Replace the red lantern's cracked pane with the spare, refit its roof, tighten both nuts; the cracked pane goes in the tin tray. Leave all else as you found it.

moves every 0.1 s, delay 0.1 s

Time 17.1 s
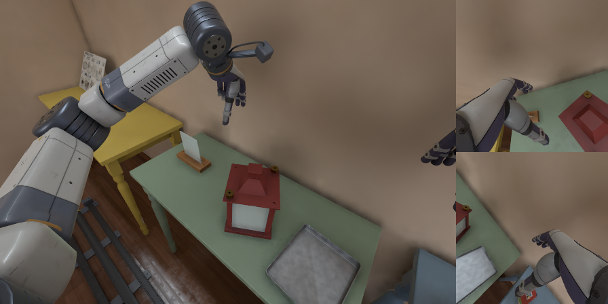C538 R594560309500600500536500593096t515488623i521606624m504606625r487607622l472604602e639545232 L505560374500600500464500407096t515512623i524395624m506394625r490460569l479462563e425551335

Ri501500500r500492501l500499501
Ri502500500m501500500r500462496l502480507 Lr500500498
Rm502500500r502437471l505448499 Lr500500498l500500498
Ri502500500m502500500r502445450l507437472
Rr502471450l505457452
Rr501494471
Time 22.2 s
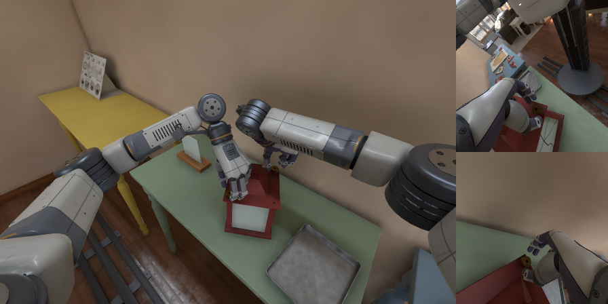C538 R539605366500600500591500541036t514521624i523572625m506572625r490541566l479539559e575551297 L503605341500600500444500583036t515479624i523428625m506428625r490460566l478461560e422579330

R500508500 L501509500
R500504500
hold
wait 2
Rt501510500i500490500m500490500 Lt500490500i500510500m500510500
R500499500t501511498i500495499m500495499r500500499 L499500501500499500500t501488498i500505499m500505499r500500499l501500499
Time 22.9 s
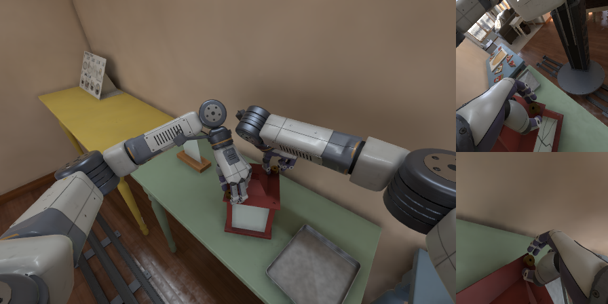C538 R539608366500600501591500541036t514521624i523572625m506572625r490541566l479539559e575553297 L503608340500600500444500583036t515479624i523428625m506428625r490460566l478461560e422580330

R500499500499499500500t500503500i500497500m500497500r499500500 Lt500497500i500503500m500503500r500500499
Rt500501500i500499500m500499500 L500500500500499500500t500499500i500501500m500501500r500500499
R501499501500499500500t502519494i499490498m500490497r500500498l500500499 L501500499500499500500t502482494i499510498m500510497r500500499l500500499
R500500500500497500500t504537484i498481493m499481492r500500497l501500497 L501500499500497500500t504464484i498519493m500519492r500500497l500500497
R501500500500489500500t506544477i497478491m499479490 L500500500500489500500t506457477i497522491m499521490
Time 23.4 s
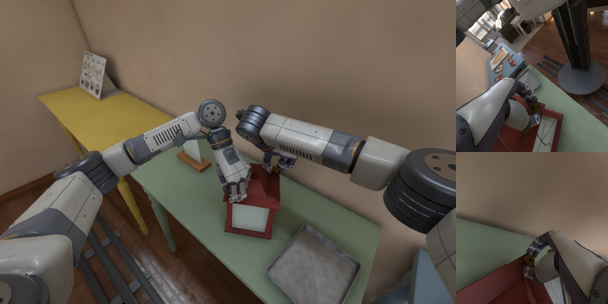C538 R539607366500600500591500542021t515529624i523564625m506564624r490540566l478539559e575553297 L503608341500600500442500582020t515471624i523436625m506436624r490460565l479461559e422580330

R502499500500479500500t505541478i497481492m499482491r500500497 L501499499500479500500m499518491r500500497
R502499500501465500500t505542477i497480492m500480490r500500497l501501498e536493488 L501499499500464500500t505458477i496521491m499520490r500500497l501499498
R502500501500453500500t504540478m501482491l501501498 L501499500500453500500t505460479i497521492l501499498
R503500501500446500500t504536481i497482493m502484492r500500497l500500498 L501499500500447500500t504463482i498518493m498518492r500500497l501499498e460492480
R502500501500444501500t503531486i496487495m502487494l500500498 L500499500500445500500t504469487i498513496m496515494r500500497l500500498
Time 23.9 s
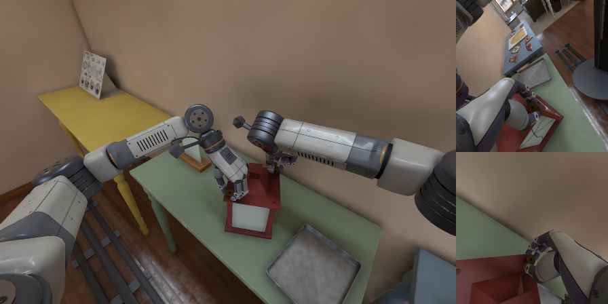C538 R539607366500600500564500577013t516532623i525560624m503561623r490540561l479540555e587551294 L503607341500600500412500548015t515468623i523439624m510438624r490460561l479460555e412580325

R502500501500444501500t502525491i496491497m501490496r500501497l500500498e539502479 L500500500500445499500t505476491i497507497m496511495l500500498
R501500501500446501500t501517495i497493498m501493498l500501498 L501500501500447499500t505485495i497504498m500507497r500499497l500500498
R501500501500449500500t500511497i498496499m501496499r500501498l500501498e521503487 L501500502500450500500t504490497i499502499m500505498l500499498
R501500501500454500500t500507498i498497499m500497499r500501498 L501500501500454500500t503492498
R501501501501456501500t499505498i499498499m500498499l500501499 L501500501500456500500t502486496i499507498m500507497r499498499
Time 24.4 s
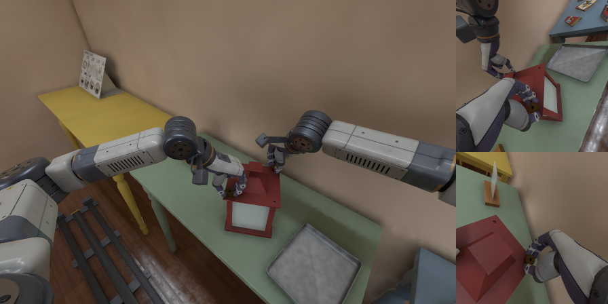C538 R539606366501600499477501597016t516531624i524562625m506562625r490541558l478541552e604552285 L503606340500600500408500461017t516469623i524438624m506437624r490459557l479459552e401577319

R501501501500457501500t499507498i499497499m500497499r500501499 L500500501500456500500t503477492i498511497m499511496
R501501501500456501500t499514496i499493498m500494497 L501500501500456500500t504470487i498514495m499515493
R501500501500454501500t501523491i498488496m500489495 L501500501500455500500
R501500501500451501500t502530487i498485494m499486493 L500500501500452500500t503471488i498514495e546511520
R501500501500452501500r499501500 L500500501500453500500t503472489m500514494e545496522
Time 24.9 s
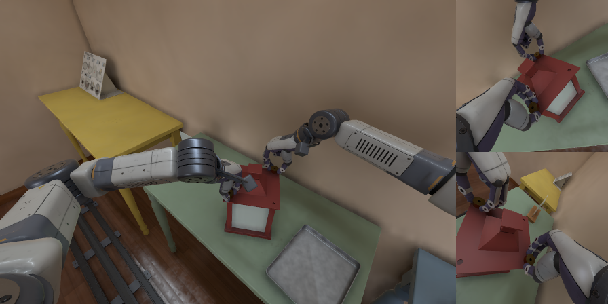C538 R539607366501600500417501556016t517531624i523562625m506563624r490542556l478542551e603561286 L503608341500600500460500409015t516468623i524439625m505438624r490458556l478459551e412582325

R500500501500458501500t501529488i498484494m499485493 L501500501500458501500t502474490i498513496m500513495e537472525
R500500501500464500500m500485494 L501500500499464501500t502477492i498511497m500511496e529446525
R500500500500469500500t500526489i497485495m500486494 L500500500500470501500t502483495i498507498m500508497r500499499l500499499e523441520
R500500500500481500500t499524491i497487496m500487495 L499500501500481500500t502485496i498506498m500508497e515461510
R500500500500492500500t499521493i497489497m499489496 Lt502491498i499503499m500505498
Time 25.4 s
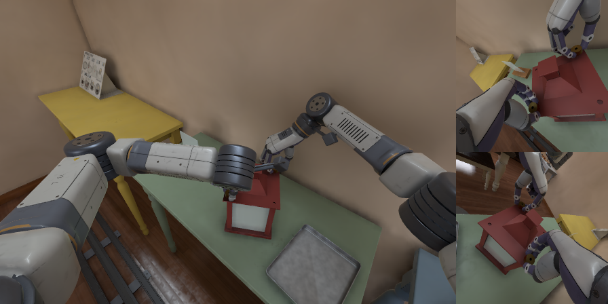C538 R539607366500600500400500491015t517532623i524562625m506562624r490543556l478542551e584562295 L503607341500600501526500403016t515469624i524439625m506437625r490457556l478458551e429567335

Rt498518494i498490497m500491497r500500499 Lt501495499i500501500m500503499
Rt499515495i498492497m500492497 L499500500499500500500t501496499r500500501l501501501
Rt498511497i499493498m500493498 Lt501495499m500503499r500501502l501501502
Rt498509498i499495499m500495498 Lm500503499
R500501500500503500500t499504499i500498499m500498499 L500500500500503500500t500498500i500501500m500501500r499500500l500499500
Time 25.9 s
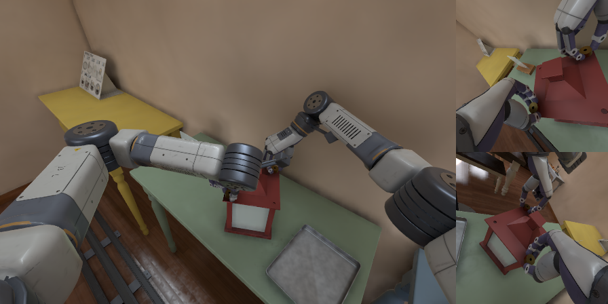C538 R539607366500600500401500484016t516531624i523562625m507563625r490543556l478542551e580561296 L503607341500600500533500406018t516470624i524438626m506437625r490457556l478458551e431564336

R500501500500507500500t500500499i500501500m500501500 L500500500500507500500t500501500i500499500m500499500r500499498l500499499e494491499
R501501501500520499500t500498500i500503500m500503500 L500500500500520500500t500503500i500497500m500497500e480481496
R501501501500535499500t500496500i500504500m500504500 L500501501500535500500t500504500i500495500m500495500l500500499
R500500500500545500500t500496500i500504500m500504500 L500500500500545500500t500504500
R499499499501547501500 L500499499500547500500t500503500i500497500
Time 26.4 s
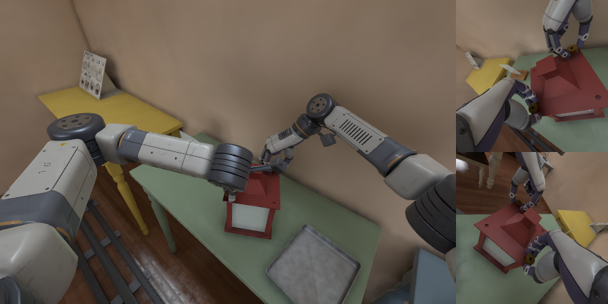C538 R540607367501600500401501510022t515529624i524566625m507566625r490543556l478542551e590563292 L503607341500600500508500400024t516473625i524435626m506434625r490457556l478458551e423558334

R499499499501547501500m500501500e535487480 L499499500500547500500t499501500i500498500r500501502l500500502
R500499499501546501500t500499500i500501500r500500503l500499504 L499500500500546500500r500502506l501502505
R500500500500545501500r500499504l500499503 L499500500500545499500r500502505l501503506
R499501500500544501500r500498507l501498506 L500500500500544499500r500501507l500501503
R499500500500544501500r500499504l501499503e497503502 L500500501500545499500l500500502
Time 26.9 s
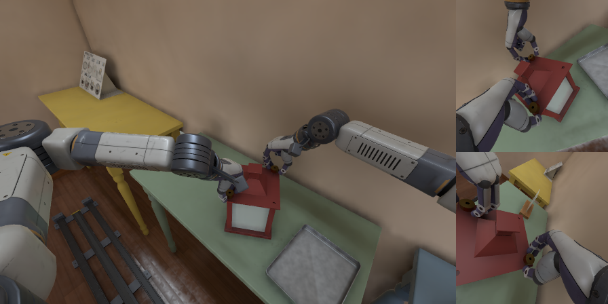C538 R540607366501600500437500578028t515525624i524568625m507569625r490542558l478541554e606557284 L503607340499600500435499424029t515476625i524431626m506432625r490459560l478460555e403558324

R499499500500545500500r500501504l500500503 L500500501500545499500r500501504l500500502
R500500501500546500500r500500502l500500502 L500499501500545499500r500500502
R500500501500546500500r500500502l501499502 L500500501500545499500r500500502
R500501500500546500500l501499502e473494517 L500500501500546499500r500500501l501500501
R500500500500550500500r500500501 L500500501500550500500
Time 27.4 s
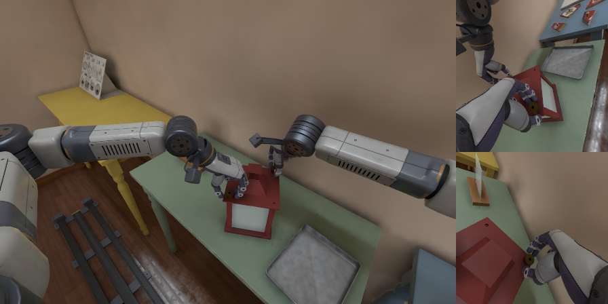C538 R539607366500600500508500600028t515525624i524568625m507569625r490541564l478539558e601557287 L503608341499600500400499490029t515475625i524431626m506432625r490460565l478460558e399558321

R500499501500555500500r500499501 L501500500500555500500l500500501
R500500500499558500500e449501521 L501500499500558500500
R500501500499557499500r500499501 L501500499499556500500l500501501
R500500499499539499500 L500500500500539500500
R499501498499518500500 L500501500500517500500
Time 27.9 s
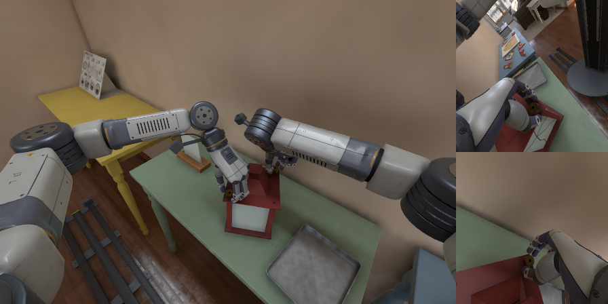C538 R540607367500600501584500554028t515525624i524568625m507569625r490540566l479539559e580556296 L503607340500600500432500573029t515475625i524431626m506432625r490460566l478461559e414562330

hold
L500499499
hold
Rt500503500i500495500m500495500 Lt500494500i500506500m500505500
R500500501500499500500
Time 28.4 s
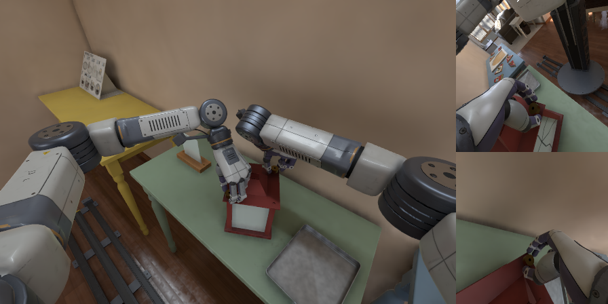C538 R539607366500600500591500541028t515525624i524568625m507569625r490540566l479539559e576557297 L503607341500600500444500583029t515475625i524431626m506432625r490460566l479461559e418562332

R500500501t500503500i500495500m500495500 L501500500500499500500t500494500m500505500
R500500500500498500500t500503500 Lt501489497i499506498m500505498r500500499l500500499
R500500500500494500500t501508498i499496499m500496498r500500499 L500500500500495500500t502480493i498509497m500509496r500500497l501500497
R500500500500486500500t502523492i498489496m499490495r500500497l500501498 L500500500500486500500
R501500500500474500500t503530488i498485494m499486493l501500497 L500499500500473500500t501482494r500500497l501499497
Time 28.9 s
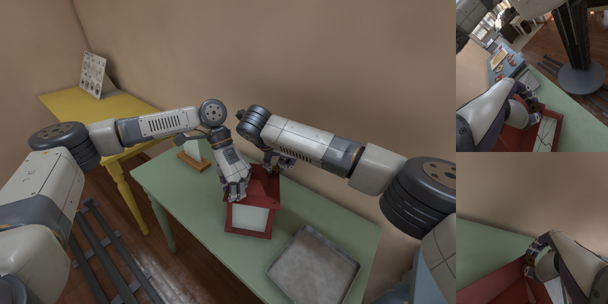C538 R539607366500600500590500544019t515528624i524563625m507563625r490540566l479539559e577557297 L503607341500600500441500581017t515469624i524438625m506437625r490460565l479461558e417562332

R501500500500459500500t503530487i498485494r500500497e538494488 L501499499500458500500i499509497r500500497l501499497
R501499500500450500500t503531487i497484494m499487494r500500497l501501497 L501499499500450500500r500500497
R501499500500447500500t503533485i497484494l501501497 L501499500500447500500t502484495i499508498r500500497l500500498
R501499500500448500500t503531486r500500497e540501480 L501499500500449499500t502485496i498506498m500507498r500500497l500500498e472489482
R501499500500451500500t502527488i498485494m501490495r500501497l500500498 L501499500500452499500t503486496m500506498l500500498
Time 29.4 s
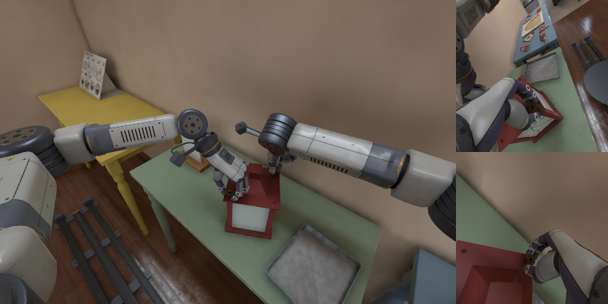C538 R539607366500600499543500590015t516531623i523562625m505560624r490540561l479540555e594556291 L503607341499600500403499526016t514469624i525438625m506437625r490460561l479460554e404561324

R501499501500453501500t500523491i497487495m501491496l500500498 L500499500500453499500t502488496i498505498m500505498r500499497l500499498
R501499501500455501500t499520493i497488496m501492497r500501497l500500498e520501487 L501500500500455500500t502490497i499504499m499504498
R501499501500455501500t498517494i498490496m500493497l500501498 L501500500500455500500t502491498
R501499501500455501500t498516495i499491497m500494498r500501498 L501499500500455500500t502490498i499505499r499499499l500499499
R501500500500456501500t498514495m500495498 L500499501500455500500t502486496i499507498m500506498
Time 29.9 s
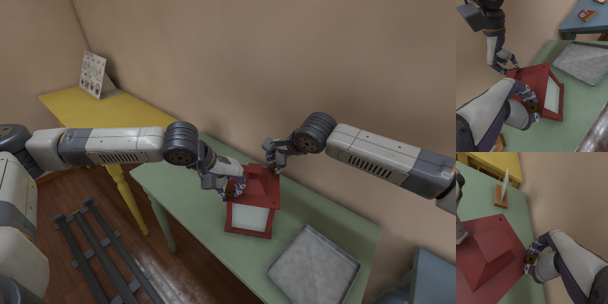C538 R539607366501600499464501593015t517531623i524562625m506561624r490541557l479540552e605557284 L503607340500600500414500449017t515469624i524438625m506437625r491459557l479459552e399557321

R501499500500456501500t498516495m500494498r499501499l500501499 L501499501500455500500t502487496r499499499
R500500500500454501500t498518494i498489497m500493497r499502499e482513511 L501500501500453500500t502489497i499506498r500498499
R500500501500450501500t499519493i497488496m500491496 L500500501500450500500t502491498i499505499m500504499
R500499501500450501500 L500500500500450501500t502492498i499504499
R500500500500452501500 L500500500500452501500t502493498m500503499e551496521
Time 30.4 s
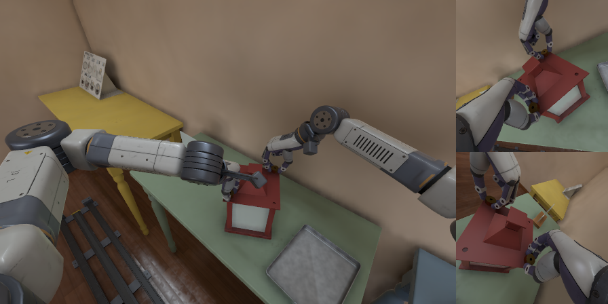C538 R539607366501600500409501541015t516532623i524562625m506561624r490543556l478542551e600564287 L503607340501600500475500403017t515469624i524438625m506437625r490457556l478458551e413560330

R500500500500456500500m500492497 L500500500499456501500t502494498i499503499m500503499r500500501l500500501e546482517
R500499500500471500500t499518494 L500499500500472501500t502496499m500502499r500501502l500501502
L500499500500487502500i500502499r500501503l501501503
Lt502492498i499504499m500504499
Lt502489497i499505498m500505498r499500500l501500500
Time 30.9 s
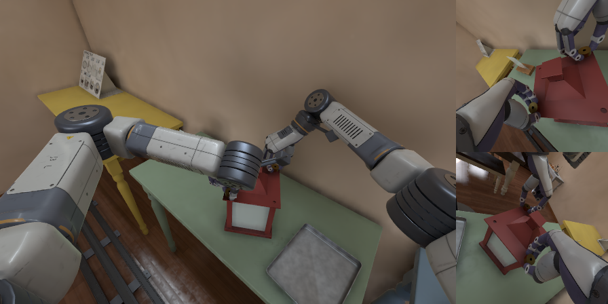C538 R539606366500600500401500484015t516531623i524562625m506561624r490543556l478542551e581561295 L503606340501600501532501405018t515470624i524437625m506437625r490458558l478459553e431555337

Rt498515495i498490497m500494498 Lt502488497i499506498r500499498
R500500500500502499500t499508498i499495499m500497499 L500500500499502500500t501494499i500503499m500503499r500500499l500500499
R500500500500506500500t500501500i500499500m500499500 L500499500500506500500t500501500i500499500m500499500r500500501l500500501e494495499
R500500500500517500500t500498500i500502500m500502500 L500499500500517500500t500503500i500497500m500497500l500500501e484484495
R501500500500532500500t500496500i500504500m500504500e542508483 L500500500500532500500t500505500i500495500m500495500
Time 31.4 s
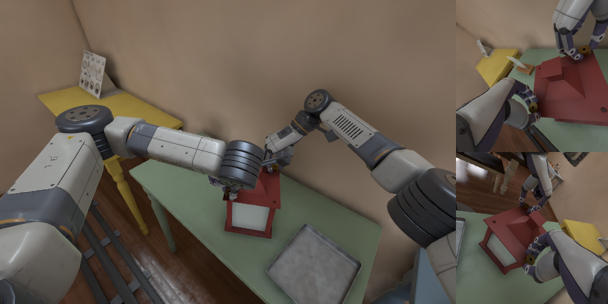C538 R539606366500600500401500487017t516530624i524563625m506562625r490543556l478542551e582562295 L503606340500600500530500405018t515470625i524437625m506437625r490458558l479459553e430555337

R501500499500543500500m500504500 L500500500499543500500t500504500i500495500m500495500e455498484
R500498499500548500500t500498500 L499499500500548500500m500497500r500501501l500500501
R499501499500549501500 L498501500500549500500r500502503l501501503
R499499500501548501500 L499500500500548499500r500502503l501502503
R499500500500545501500m500501500e513491493 L500500500500545499500r500502503l501501503e464500478
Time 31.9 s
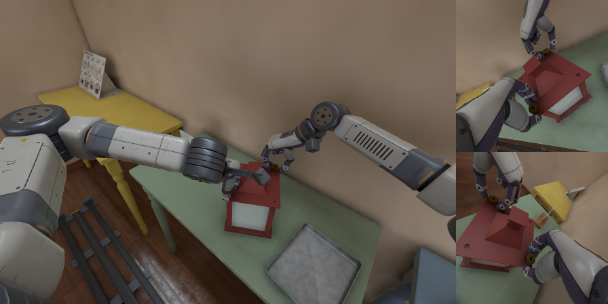C538 R540606366501600500416501553025t515527624i524567625m506566625r490543556l478542551e602562286 L503606341499600500463500407028t515475625i524432625m506432625r490459560l478460555e411552329

R499500500500544501500t500499500i500501500m500502500r500499502l500499501e507484496 L500500500500545499500r500501503l500501502
R500500500500544501500r500498506l501498505 L500500501500544499500r500500502l500500502
R500499500501544500500m501502500r500498504l500498504 L499500501500544499500m501500500r500500502l500500502
R499500500500544500500t500499501i500501500r500498507l501498506 L500500501500543499500
R500500501500544500500 L500500501500543500500r500499502
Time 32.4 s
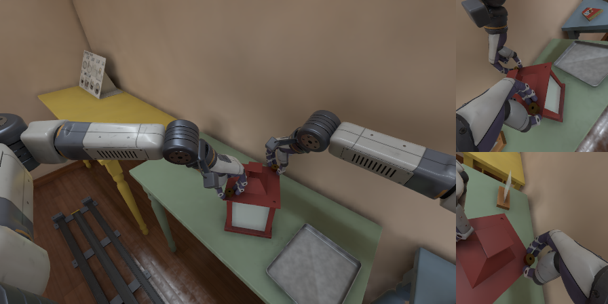C538 R539606366500600500475500597027t515526624i524568625m506568625r490541560l478540554e605556284 L503606340500600500409500459029t515475625i524432625m506432625r490460564l479461558e399552321

R500500501500544500500r500499505l501500504e474493516 L501500501500543500500e505503505
R500500501500547500500l501500502e482494509 L500500500500547500500e518518513
R500500500500553500500 L500500500500553500500
R499500501499558500500l500500501 L500501499499558500500
R498501500499559499500e444504521 L500501500500559500500
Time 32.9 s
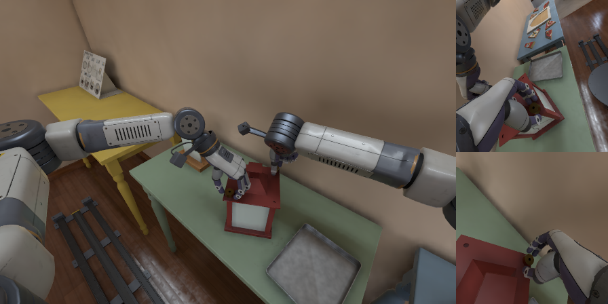C538 R540606366499600501552500586029t515525625i524569625m507569625r490540566l479539559e592554292 L503606341500600500407500536029t515475625i524432625m507432625r490460566l479461559e405558325

R499501499499545499500 L500500500500545500500
R500500498499524499500 L501500500500524500500
hold
hold
hold
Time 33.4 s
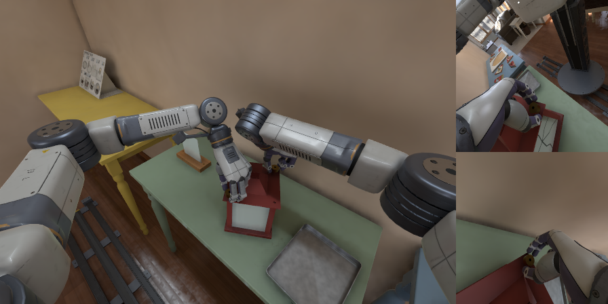C538 R539606366501600500591500541029t515525625i524569625m507569625r490540566l479539560e575555297 L503606340501600500444501583029t515475625i524432625m507432625r490460566l479461559e418561332

hold
hold
R499501501
L499500501
L499500501
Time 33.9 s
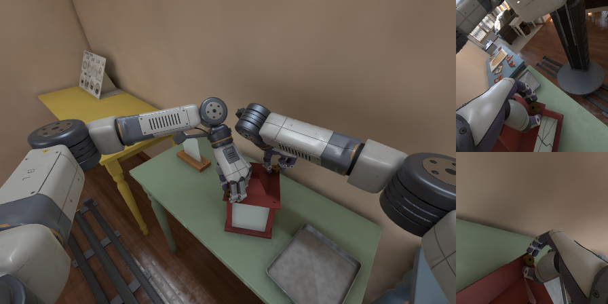C538 R539606366501600500591500541029t515525625i524569625m507569625r490540566l479539560e575555297 L503606340500600500444500583029t515475625i524432625m507432625r490460566l479461559e418561332

hold
hold
R501500501t500506500i500495500m500496500 L500500499500499500500t500494500i499505500m500505500
R501499501500499500500
R500499501i500495500m500496501 L500500500500499500500m500505500
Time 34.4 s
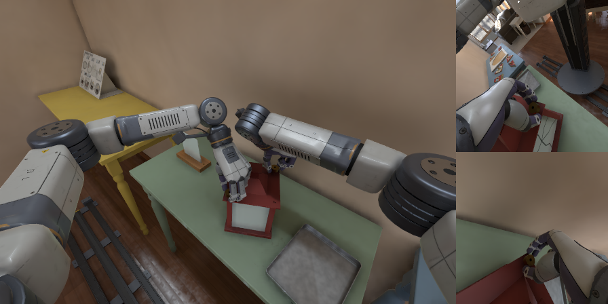C538 R539607366500600500591500541025t515527625i524566626m507567625r490540566l479539560e575555297 L503606341500600500443500582024t515473625i524434625m507434625r490460566l479461559e418561332

R500499501500497500500t500502499i500499500m500501500 L501500500500497500500t500495498m499501499
R501500500500489500500t501510497i499497499m500497499r500501499l500500499 L501500500500489500500t501482494i499507498m499507497r500500498l500500498
R501500500500479501500t502519494i499493498m499493497r500500497l501500497 L500500500500479500500t503470488i498513495m499513494r500500497l501500497
R501500500500464501500t503527490i498488496m499489495e536494489 L500500499500465500500t504467485i498515494m499514493e471493486
R502499500500453500500t503532486i498486495m499487494r500500497 L501499499500453500500i498516494m499515493r500500497l501499497
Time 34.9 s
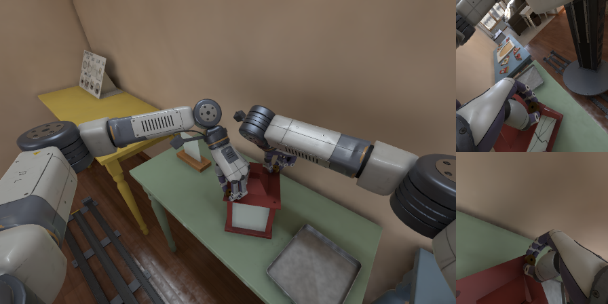C538 R539607366500600499581500559017t516531624i523562625m506563624r490540564l479539558e579555296 L503607341500600500428500569016t515468624i523437625m506437624r490460564l479461557e414561330

R503499500501448500500t502530487m500489495r500500497l501501497 L501499499500447500500t505468485i498516494m500515493r500500497
R503499500500448500500t501529488e544500479 L501499500500448500500t504469486m500515494l500500498
R503499501500450501500t501527489i498488496m500490496r500500497 L501499500500451499500t504472488i498515495m500513495r500500497l500500498
R503499501500453501500t500523491i498490496m500491497r500501497l500500498 L501499500500454499500t503475490i498513496m500512495l500500498
R503499501501454501500t499520493i499492497m500493498l500500498e525504485 L501499500500455500500t503479492i498511496m500509496r500499497l500499498
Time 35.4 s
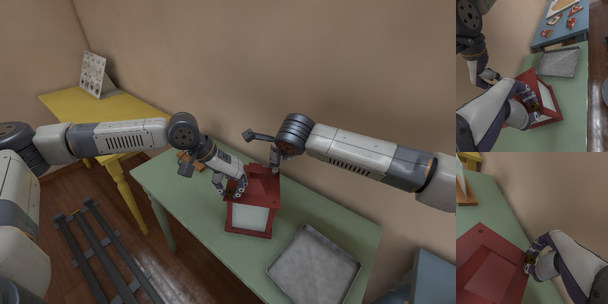C538 R539607366500600499509501600015t517532624i523561625m506563624r490540560l479540554e599555288 L502607341500600500400500491016t515468624i524437625m505438624r490460560l479460554e400557322

R503500502501455500500t499516495i499494498m500495498r500501497l500500498e517500489 L502500500500455500500t503483494i498509497m500507497r500499497l500499498
R503499502501455500500t498514495l500501498 L502499500500455500500t502486496i499507498m500506498
R502499502500455501500t498513496i499495499m499496499r500501498 L501499501500454500500t502486496r500499498l500499499
R502500502500455501500 L501500501500454500500t503484495i499508497m500507497l500499499
R502500502500454501500t498515495i499494498m500495498r500501499l500501499 L501500501500454500500r499499499
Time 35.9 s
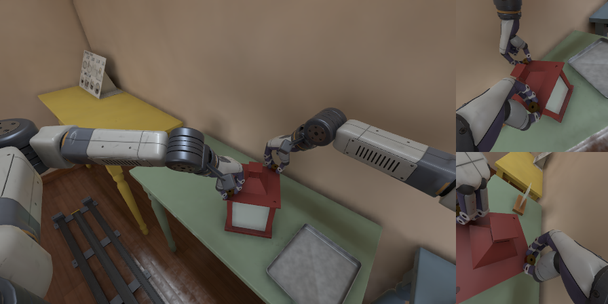C538 R539606366501600499437501578016t517531624i523562625m506563625r490541557l479541552e606557284 L503606341500600500434500425017t515469624i524437625m507437625r490458557l478459551e401556323

R502500502500452501500t498516495i499493498r500502499 L501500501500452501500t503483495m499508497r499499499
R501500503500450501500 L501499501500450501500t503479493i498510497m499509496
R501500502500451501500 L501499501500451501500t503476491i498512496m499511495e551497523
R500500502500454500500t498516495m499494498e447491524 L500500501500454501500t504475490r500499500e549484518
R500500502500465500500 L500499502500465501500t504476491i498513496m500512495e537478512
